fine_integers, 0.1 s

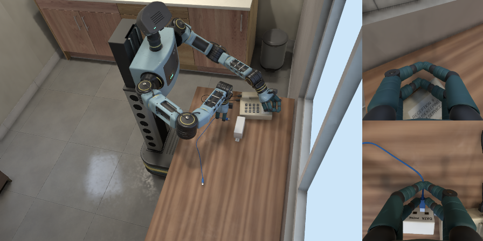R 392 -106 64, -8 -4 -100, -3 100 -3, 0, tips 19 -3 131, 19 7 132, -19 11 130, -19 -12 130. L 669 -3 59, 63 -33 -71, -46 -89 1, 0, tips 19 5 128, 19 -4 127, -19 -7 127, -19 2 123. Base. Camera 636 -1090 1422, -27 54 -80, 95 28 -13
39221,-10553,6412,438,-30595,537,0,1870,-293,13122,1857,658,13231,-1857,1100,13010,-1857,-1157,13037,66922,-259,5851,26638,-6399,11048,0,1857,530,12796,1857,-445,12730,-1857,-697,12748,-1857,176,12270,0,0,0

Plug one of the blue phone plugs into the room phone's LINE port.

39770,-4681,4957,2180,-30568,474,0,1856,2206,11392,1857,-3055,10393,-1857,-2340,10763,-1857,2274,10785,66832,143,4869,26725,-6424,11007,0,1857,229,12696,1857,155,12430,-1857,-97,12448,-1857,376,12470,-1,7,4
